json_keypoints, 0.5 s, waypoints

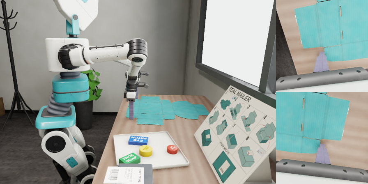R 375 -128 792, 0 0 -100, -37 -93 0, 0. L 530 265 793, 0 0 -100, -37 -93 0, 0. Base. Camera 57 -1207 1249, 30 92 -26, 95 -31 1
{"right": {"points": [374.7, -128.4, 912.2, 378.5, -118.8, 792.3, 371.1, -137.4, 792.2]}, "left": {"points": [530.3, 265.4, 912.9, 526.7, 256.0, 792.9, 534.1, 274.6, 792.8]}, "base": [0.0, 0.0, 0.000]}

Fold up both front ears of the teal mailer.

{"right": {"points": [369.4, -141.1, 913.4, 372.5, -131.1, 793.4, 366.5, -150.3, 793.4]}, "left": {"points": [490.2, 252.3, 913.4, 487.4, 242.7, 793.4, 493.5, 262.2, 793.5]}, "base": [-0.1, 0.0, 0.000]}
